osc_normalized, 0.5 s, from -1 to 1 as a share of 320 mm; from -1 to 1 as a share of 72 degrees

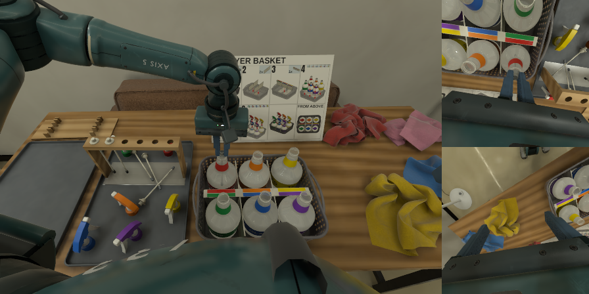R 363 -315 1119, 0 0 -100, 0 100 0, 110. L 438 106 982, 0 -1 -100, -19 98 0, 10. Base. Head 15 48. Camera 106 20 1377, 65 17 -74, 26 -97 0

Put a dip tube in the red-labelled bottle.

[0.000, 0.000, 0.000, 0.000, 0.000, 0.000, -1.00, 0.000, 0.001, -0.003, 0.000, 0.000, 0.000, 0.60, 0.000, 0.000, 0.000, 0.000, 0.000]
